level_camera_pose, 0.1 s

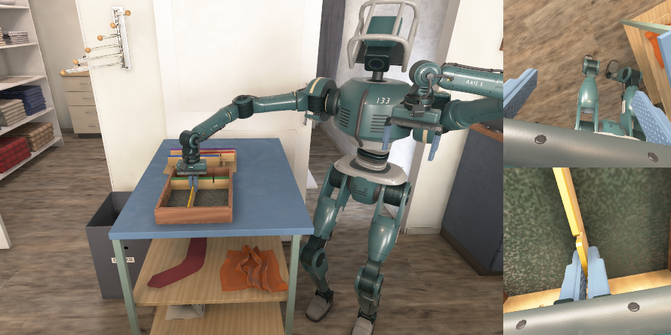R -226 609 1134, 1 100 0, -100 1 -5, 4. L 435 325 835, 0 100 0, -79 0 61, 110. Base. Camera 650, 0 41 91, 100 -1 0
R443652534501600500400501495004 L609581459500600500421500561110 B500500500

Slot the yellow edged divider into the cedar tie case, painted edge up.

R443652534501600500400501495015
